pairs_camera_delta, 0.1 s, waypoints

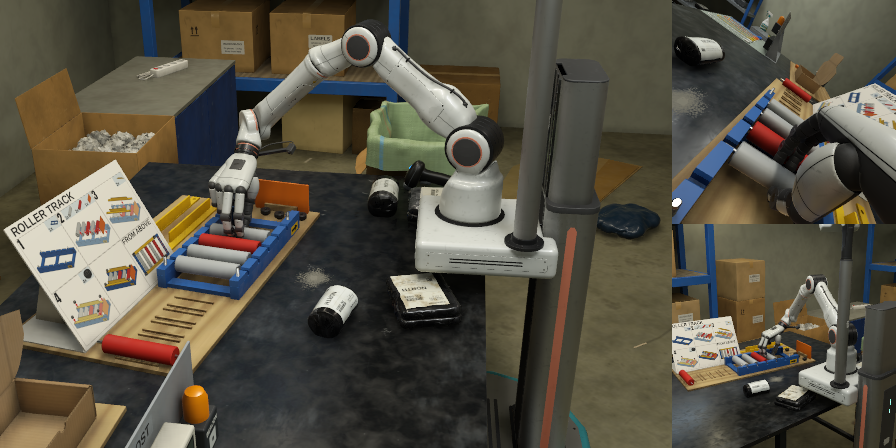R -248 12 2139, -4 97 22, -29 20 -94, 32, tips 21 42 176, 33 95 177, 8 95 177, -14 61 79, -31 59 72. Base. Camera 977, 0 -91 -42

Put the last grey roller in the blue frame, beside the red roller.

position x=+0 y=-1 z=+0 rotation rx=+0.1 ry=-0.1 rz=+0.1 grip=-6 thumb thumb_x=+0 thumb_y=+2 thumb_z=+0 index index_x=+0 index_y=-1 index_z=+0 middle middle_x=+0 middle_y=-1 middle_z=+0 ring ring_x=-1 ring_y=+0 ring_z=+0 little little_x=+1 little_y=-1 little_z=+1 | base forward=+0 left=+0 turn_left=+0.0
